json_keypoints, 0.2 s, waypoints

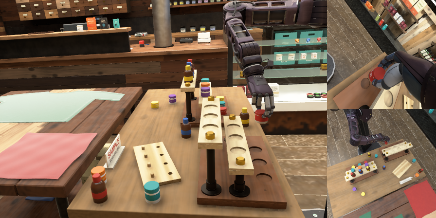R 412 -64 154, 1 -1 -100, 24 97 -1, 34, tips 13 15 104, 20 60 105, 5 62 105, -9 35 47, -18 35 42. Base. Camera 987 562 477, -33 -88 -34, -92 38 -7
{"arm": {"points": [411.3, -63.2, 273.8, 405.8, -90.4, 154.0, 418.5, -38.3, 153.6], "thumb": [13.3, 14.8, 104.4], "index": [20.0, 60.2, 105.1], "middle": [4.7, 61.7, 105.0], "ring": [-8.8, 35.0, 47.1], "little": [-18.4, 35.2, 42.4]}, "base": [0.0, 0.0, 0.000]}

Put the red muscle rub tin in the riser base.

{"arm": {"points": [434.5, -17.4, 250.6, 434.1, -37.0, 130.7, 438.4, 1.6, 130.6], "thumb": [14.2, 33.4, 100.3], "index": [18.9, 51.1, 103.1], "middle": [5.3, 51.6, 102.1], "ring": [-8.9, 35.1, 47.0], "little": [-18.1, 35.2, 42.3]}, "base": [0.1, 0.0, 0.000]}
